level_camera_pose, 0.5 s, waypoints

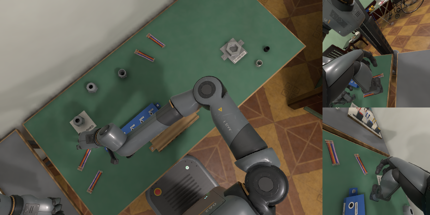R -283 1005 40, -5 99 9, -99 -4 -11, 19, tips 17 22 107, 26 71 109, 6 44 74, -13 40 67. L -383 889 -187, 0 100 0, -98 0 21, 20, tips 17 -21 108, 26 -71 109, 6 -44 75, -13 -40 66. Camera 1057, -1 98 18, 100 1 0
R429751260495599509401496489019t500500500i500500500m500500500r500500500 L404722203500600500402500521020t500500500i500500500m500500500r500500500

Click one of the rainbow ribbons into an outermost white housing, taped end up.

R421755255499600501412499548019 L404722203500600501402500520020
